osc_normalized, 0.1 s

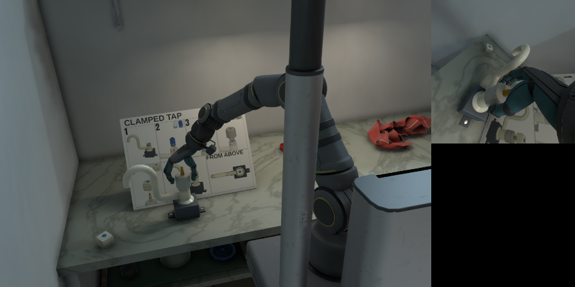R 425 313 133, 1 -3 -100, 17 99 -3, 51, tips 12 7 104, 20 71 105, 6 71 105. Base. Camera -541 378 742, 87 -16 -46, -20 -98 -6

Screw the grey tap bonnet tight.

[-0.001, -0.004, 0.001, -0.006, -0.003, 0.330, -0.27, 0.000, 0.000, 0.000, 0.000, 0.000, 0.000, 0.000, 0.000, 0.000, 0.000, 0.000, 0.000]
